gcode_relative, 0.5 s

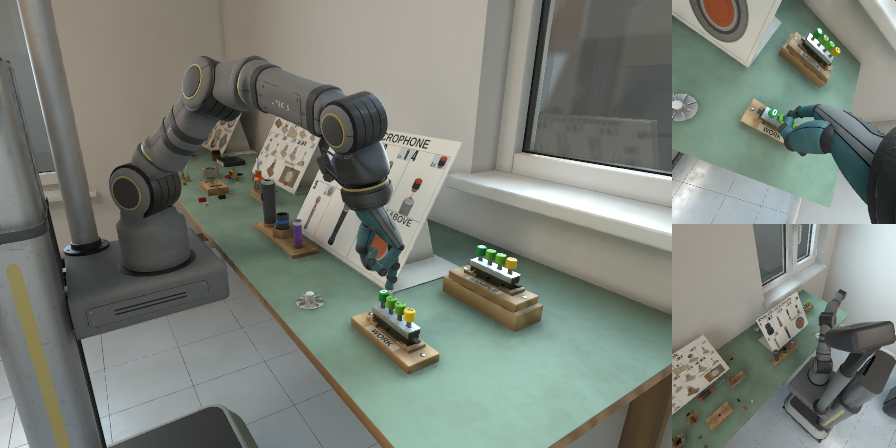R 255 -452 111, -41 13 -91, 86 -27 -43, 0, tips 27 65 79, 24 93 102, 4 34 53. Base. Camera -60 -885 379, 50 80 -33, 84 -54 -1

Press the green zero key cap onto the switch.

G91 G1 X1.1 Y12.5 Z-10.5
